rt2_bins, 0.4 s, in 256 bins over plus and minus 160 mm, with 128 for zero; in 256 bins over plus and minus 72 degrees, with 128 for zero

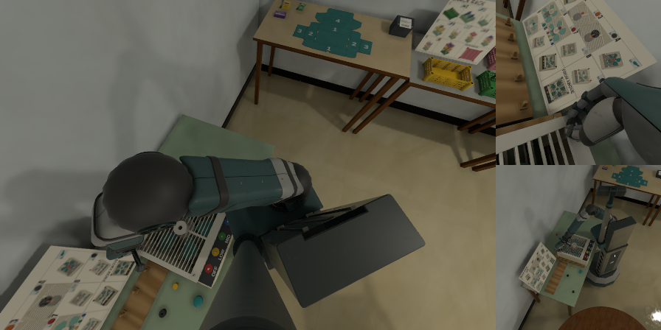R 87 578 874, -2 0 -100, 10 99 0, 13, tips 16 32 124, 24 56 125, 7 63 125. Base. Camera -9 152 1573, 34 -13 -93, -37 -93 0

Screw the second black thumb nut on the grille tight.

0 129 128 128 129 137 115 254 128 129 128 128 128 128 128 128 128 128 128 128
